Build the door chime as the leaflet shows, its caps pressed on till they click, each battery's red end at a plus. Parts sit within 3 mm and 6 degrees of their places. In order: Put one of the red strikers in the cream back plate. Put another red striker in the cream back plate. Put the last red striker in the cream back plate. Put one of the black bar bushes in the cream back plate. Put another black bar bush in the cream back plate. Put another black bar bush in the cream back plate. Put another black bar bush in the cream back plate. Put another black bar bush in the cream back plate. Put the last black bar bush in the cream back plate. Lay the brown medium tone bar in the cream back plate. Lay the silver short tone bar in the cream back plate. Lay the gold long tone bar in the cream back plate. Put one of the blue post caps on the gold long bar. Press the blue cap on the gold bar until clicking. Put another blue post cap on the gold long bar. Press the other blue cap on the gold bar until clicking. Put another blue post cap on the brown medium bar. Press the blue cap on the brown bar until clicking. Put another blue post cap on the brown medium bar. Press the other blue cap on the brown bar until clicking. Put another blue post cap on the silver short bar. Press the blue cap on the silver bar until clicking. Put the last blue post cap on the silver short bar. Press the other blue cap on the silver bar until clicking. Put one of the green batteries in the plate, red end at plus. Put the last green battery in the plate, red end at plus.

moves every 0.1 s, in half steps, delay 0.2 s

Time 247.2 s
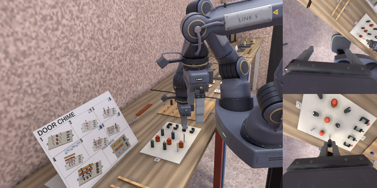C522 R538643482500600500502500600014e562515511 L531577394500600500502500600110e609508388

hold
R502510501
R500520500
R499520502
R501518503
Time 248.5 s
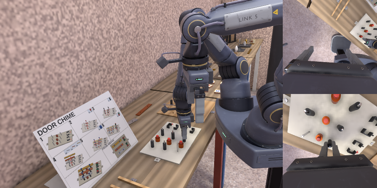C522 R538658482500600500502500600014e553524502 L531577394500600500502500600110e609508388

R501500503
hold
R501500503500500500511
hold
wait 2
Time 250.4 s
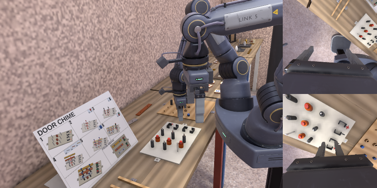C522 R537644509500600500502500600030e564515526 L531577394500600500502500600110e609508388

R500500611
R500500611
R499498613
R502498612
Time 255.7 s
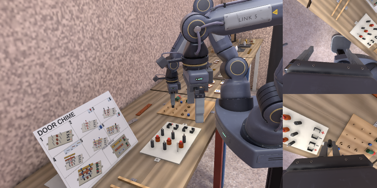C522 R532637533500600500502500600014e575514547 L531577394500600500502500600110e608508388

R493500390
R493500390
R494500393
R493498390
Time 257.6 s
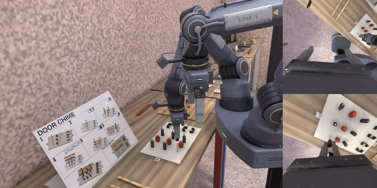C522 R527643464501600500502500600014e554523504 L531577394500600500502500600110e609508388

hold
hold
R502508501
R503518499
R503520499
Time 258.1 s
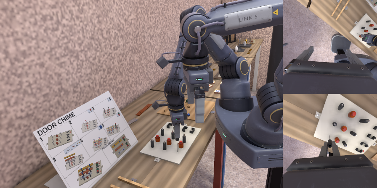C522 R527643465501600500502500600014e554522504 L531577394500600500502500600110e609508388

R502518501
R501522503
R501532503
R502538501
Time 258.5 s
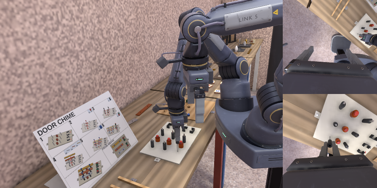C522 R527648464501600500502500600014e552525501 L531577394500600500502500600110e609508388

R502538501
R502532501
R501526503
R503514503
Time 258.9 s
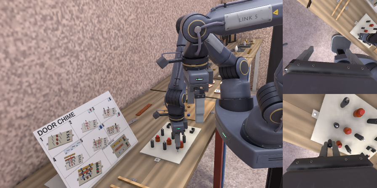C522 R527655464501600500502500600014e549529498 L531577394500600500502500600110e609508388

hold
hold
hold
R502500501500500500511
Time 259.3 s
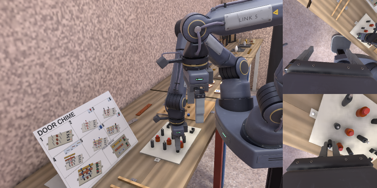C522 R527659464500600500502500600014e547531496 L531577394500600500502500600110e609508388

hold
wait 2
R501498503
hold
R502486501
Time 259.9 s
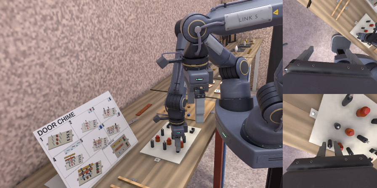C522 R527659464501600500502500600025e547532496 L531577394500600500502500600110e609508388

R502464501
R499448508
R496444522
R488456549500494500517e510476562
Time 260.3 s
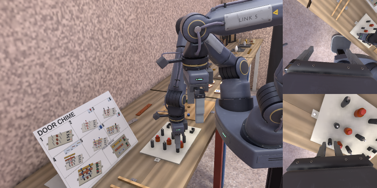C522 R527652465500600500502500600025e550527500 L531577394500600500502500600110e609508388

R477472581500484500500e501484580
R472486601500478500500e497492585
R470494606500474500500
R469498608500472500500
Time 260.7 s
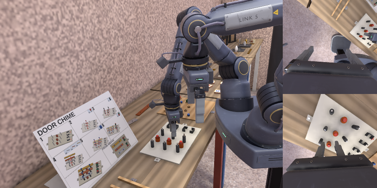C522 R522645480500600500492500600042e552523516 L531577394500600500502500600110e609508388

R468498610500470500500
R469498608500470500500
R470500606502470501500
R468500610502470501500
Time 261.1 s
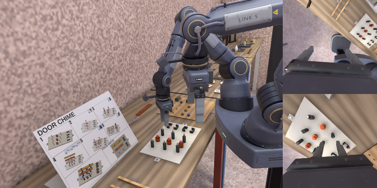C522 R516645501501600499473501596042e552524530 L531577394500600500502500600110e609508388

R469498608499470502500
R469498608499470502500
R470498606500470500500
R469500608502470501500
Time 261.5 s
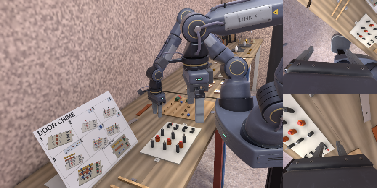C522 R508645525500600499452501588042e554527546 L531577394500600500502500600110e609508388

R470500606502470501500
R470500604500470500500
R468498610500470500500
R468500610500470500500
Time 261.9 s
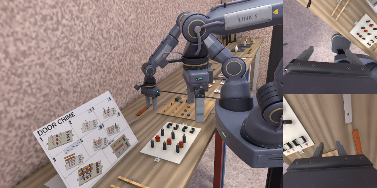C522 R501645549500600500433500574042e557531558 L531577394500600500502500600110e609508388

R468504605502470501500
R470516600501472503500
R473534592499478502500
R480546567500488500500
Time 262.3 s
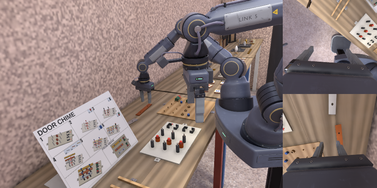C522 R493647575500600500417500555042e556543570 L531577395500600500502500600110e609508388

R491550533502494501500
R500538506
hold
R501500498
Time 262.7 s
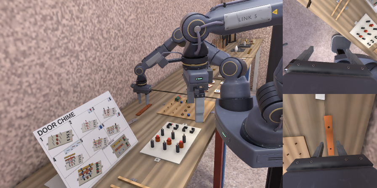C522 R490656585501600499413501550042e553552574 L531577395500600500502500600110e609508388

R501498498
hold
hold
hold
R501498496
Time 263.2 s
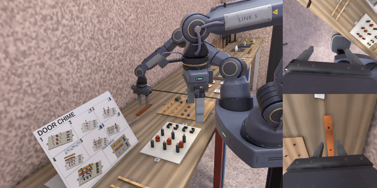C522 R490658585500600500413500550042e553553574 L531577395500600500502500600110e609508388

hold
hold
hold
R501514498
R501530498500502500500
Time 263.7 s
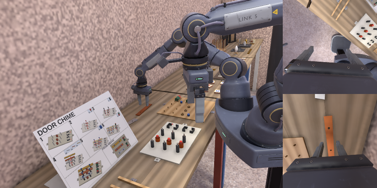C522 R490658584500600500413500550042e553552574 L531577395500600500502500600110e609508388

R502536501e492530510
R502532501
R503520499
R501504498
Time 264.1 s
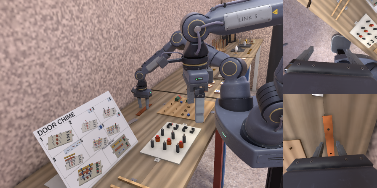C522 R490665584500600500414500551042e551558575 L531577395500600500502500600110e609508388

hold
R501498498500500500460
R503498499500500500460
R503498499500500500460
hold
R500498500500500500464
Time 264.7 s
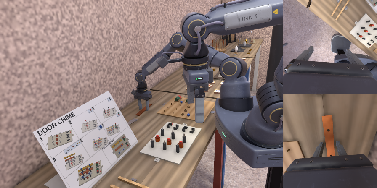C522 R490666584500600500414500551042e551558575 L531577395500600500502500600110e609508388

hold
R503494499
R503474499
R500450500
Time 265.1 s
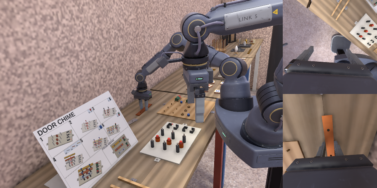C522 R490666584501600500414501551028e551558575 L531577395500600500502500600110e609508388

R501422498
R504406495
R509416478
R514442452
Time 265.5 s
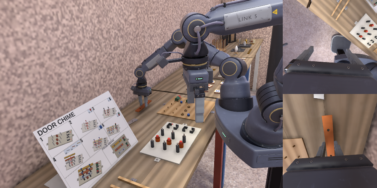C522 R490656584500600500414500551028e553552574 L531577395500600500502500600110e609508388

R521466424
R529482404
R533490393
R533494393
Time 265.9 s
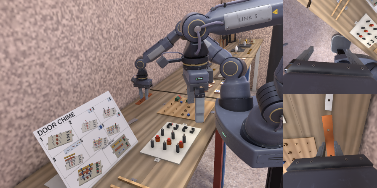C522 R493643574500600500414500551028e558541570 L531577395500600500502500600110e609508388

R533496393
R533498393500502500500
R530498394
R530498394
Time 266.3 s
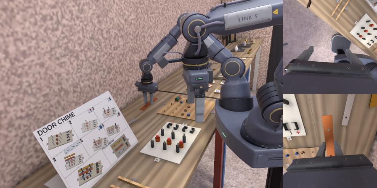C522 R500642551500600500414500551028e558533562 L531577395500600500502500600110e609508388

R533498393
R532496395
R533496393e482494457
R532498396
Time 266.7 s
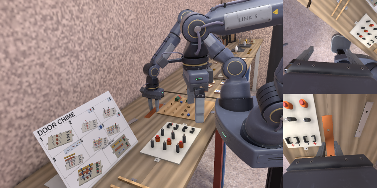C522 R506642527500600501414500552028e556528552 L531577394500600500502500600110e609508388

R533500393
R530500394
R532506395
R529512402
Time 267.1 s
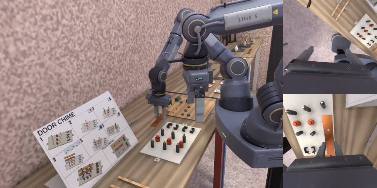C522 R513642504500600501414500552028e552527541 L531577394500600500502500600110e609508388

R522522431
R512528464
R505518487497502501500
R503504497
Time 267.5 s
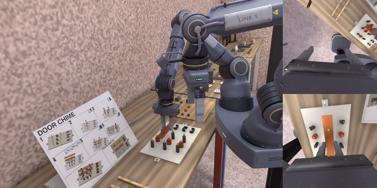C522 R519645483500600501414500552028e547528526 L531577394500600500502500600110e609508388

R502496501500500500500
hold
R501498503
hold
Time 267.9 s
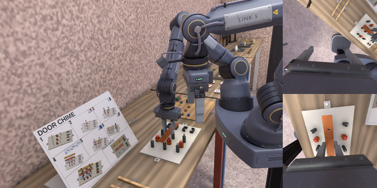C522 R520648481500600500415500552028e545529524 L531577394500600500502500600110e609508388

hold
R501498503
hold
R501498503
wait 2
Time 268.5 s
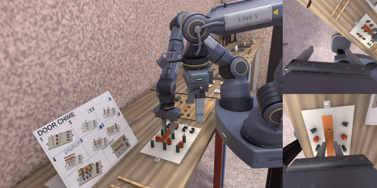C522 R519648481500600500415500552028e545529525 L531577394500600500502500600110e609508388

R502508501
R502516501
R500518500
R502514501
R502514501
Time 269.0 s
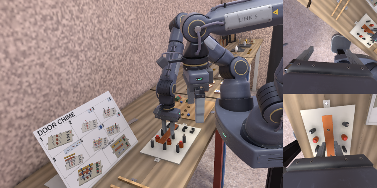C522 R519650481500600500415500552028e544530524 L531577394500600500502500600110e609508388

R502514501
R502512501
R502510501
hold
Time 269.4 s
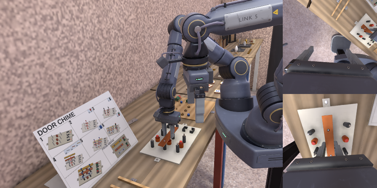C522 R519654481500600500415500552028e542532522 L531577394500600500502500600110e609508388

hold
R502500501500500500510
hold
hold
hold
